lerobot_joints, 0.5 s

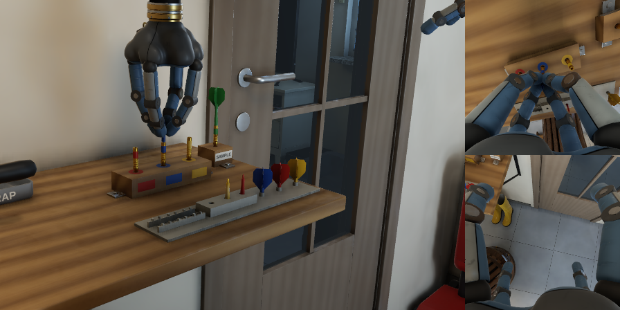R joints 39 -8 -13 118 30 -85 78, 591 -310 250, 56 31 -77, -5 -91 -40, 195, tips 0 -110 179, 109 0 179, 0 109 179, -109 0 179. L joints -1 28 1 62 -1 -89 138, 740 234 109, 0 0 -100, 74 -67 0, 3, tips 0 12 180, 11 1 181, 0 -11 181, -11 0 180. Torso joints 740. Base. Camera -262 566 363, 87 -41 -28, -41 -91 4
{"right_j1.pos": 38.8, "right_j2.pos": -8.1, "right_j3.pos": -13.2, "right_j4.pos": 117.5, "right_j5.pos": 29.9, "right_j6.pos": -85.0, "right_j7.pos": 78.3, "right_grip.pos": 100, "right_thumb_x.pos": 0.0, "right_thumb_y.pos": -109.6, "right_thumb_z.pos": 178.9, "right_index_x.pos": 109.4, "right_index_y.pos": 0.0, "right_index_z.pos": 179.0, "right_middle_x.pos": 0.0, "right_middle_y.pos": 109.4, "right_middle_z.pos": 179.0, "right_ring_x.pos": -109.4, "right_ring_y.pos": 0.0, "right_ring_z.pos": 179.0, "left_j1.pos": -1.4, "left_j2.pos": 27.5, "left_j3.pos": 1.3, "left_j4.pos": 61.8, "left_j5.pos": -0.7, "left_j6.pos": -89.2, "left_j7.pos": 138.0, "left_grip.pos": 1, "left_thumb_x.pos": 0.0, "left_thumb_y.pos": 11.6, "left_thumb_z.pos": 179.7, "left_index_x.pos": 11.4, "left_index_y.pos": 0.5, "left_index_z.pos": 180.5, "left_middle_x.pos": 0.2, "left_middle_y.pos": -10.8, "left_middle_z.pos": 180.8, "left_ring_x.pos": -11.1, "left_ring_y.pos": -0.1, "left_ring_z.pos": 180.3, "t1.pos": 740.5, "forward.pos": 0.0, "left.pos": 0.0, "turn_left.pos": 0.0}

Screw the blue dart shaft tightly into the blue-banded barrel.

{"right_j1.pos": 38.8, "right_j2.pos": -8.1, "right_j3.pos": -13.3, "right_j4.pos": 117.5, "right_j5.pos": 29.9, "right_j6.pos": -85.0, "right_j7.pos": 78.3, "right_grip.pos": 100, "right_thumb_x.pos": 0.0, "right_thumb_y.pos": -109.6, "right_thumb_z.pos": 178.9, "right_index_x.pos": 109.4, "right_index_y.pos": 0.0, "right_index_z.pos": 179.0, "right_middle_x.pos": 0.0, "right_middle_y.pos": 109.4, "right_middle_z.pos": 179.0, "right_ring_x.pos": -109.4, "right_ring_y.pos": 0.0, "right_ring_z.pos": 179.0, "left_j1.pos": -1.1, "left_j2.pos": 27.8, "left_j3.pos": 0.8, "left_j4.pos": 60.7, "left_j5.pos": -0.5, "left_j6.pos": -88.5, "left_j7.pos": 135.1, "left_grip.pos": 0, "left_thumb_x.pos": 0.0, "left_thumb_y.pos": -3.6, "left_thumb_z.pos": 170.2, "left_index_x.pos": -10.7, "left_index_y.pos": -0.4, "left_index_z.pos": 165.4, "left_middle_x.pos": 0.2, "left_middle_y.pos": 13.4, "left_middle_z.pos": 164.9, "left_ring_x.pos": 10.4, "left_ring_y.pos": -0.1, "left_ring_z.pos": 165.2, "t1.pos": 740.4, "forward.pos": 0.0, "left.pos": 0.1, "turn_left.pos": 0.0}
